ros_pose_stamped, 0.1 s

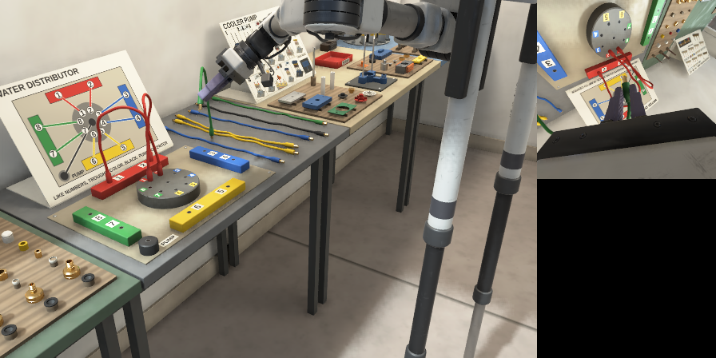R 660 329 232, 39 67 -63, -49 73 48, 12. Base. Camera -303 1047 641, 64 -61 -47, -70 -72 -2
pose: {position: {x: 0.6604, y: 0.3295, z: 0.2321}, orientation: {x: -0.172, y: 0.886, z: 0.325, w: 0.282}}
gripper: {position: 0.0122}
base: {forward: 0.0000, left: 0.0000, turn_left: 0.000}

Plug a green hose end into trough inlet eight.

pose: {position: {x: 0.6645, y: 0.3852, z: 0.2237}, orientation: {x: -0.198, y: 0.874, z: 0.307, w: 0.320}}
gripper: {position: 0.0003}
base: {forward: 0.0001, left: 0.0000, turn_left: 0.000}
